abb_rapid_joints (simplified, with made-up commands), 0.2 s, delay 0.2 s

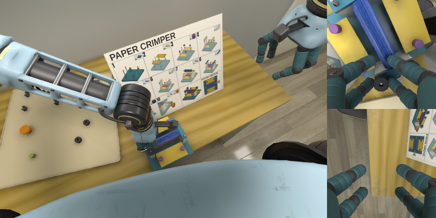R joints 101 91 -76 131 106 -109 28, 323 -343 305, 0 0 -100, 97 24 0, 40, tips 19 -28 131, 19 28 131, -19 28 131, -19 -28 132. L joints 103 13 -118 126 -94 57 -85, 271 -6 98, -2 -8 -100, -97 25 0, 15, tips 19 15 132, 19 -16 131, -19 -17 131, -19 17 132. Torso joints 763. Base. Head -13 63. Camera 114 -16 603, 44 -10 -89, -22 -98 0
T_ROB_R: MoveAbsJ [100.5,91.3,-76.0,130.6,106.2,-108.7,27.9], v10, fine, tool0;
T_ROB_R: g_MoveTo 39.7;
T_ROB_R: Set_thumb [18.6,-28.2,131.1];
T_ROB_R: Set_index [18.6,27.8,131.1];
T_ROB_R: Set_middle [-18.6,27.8,131.4];
T_ROB_R: Set_ring [-18.6,-28.4,131.6];
T_ROB_L: MoveAbsJ [103.4,13.4,-118.2,125.5,-94.0,57.4,-84.8], v10, fine, tool0;
T_ROB_L: g_MoveTo 14.7;
T_ROB_L: Set_thumb [18.9,15.3,131.5];
T_ROB_L: Set_index [18.6,-15.6,131.1];
T_ROB_L: Set_middle [-18.6,-17.2,131.5];
T_ROB_L: Set_ring [-18.6,16.9,131.6];
Set_torso [763.4];
Set_base [0.0,0.0,0.0];
Set_head [-12.6,63.1];

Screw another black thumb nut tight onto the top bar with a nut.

T_ROB_R: g_MoveTo 39.6;
T_ROB_R: Set_index [18.6,27.9,131.0];
T_ROB_R: Set_middle [-18.6,27.9,131.3];
T_ROB_R: Set_ring [-18.6,-28.5,131.6];
T_ROB_L: MoveAbsJ [103.4,13.4,-118.1,125.4,-93.9,57.7,-84.3], v10, fine, tool0;
T_ROB_L: g_MoveTo 27.4;
T_ROB_L: Set_thumb [18.9,22.3,131.5];
T_ROB_L: Set_index [18.6,-22.6,131.1];
T_ROB_L: Set_middle [-18.6,-16.1,129.4];
T_ROB_L: Set_ring [-18.6,14.9,128.6];
Set_base [0.1,-0.1,0.0];
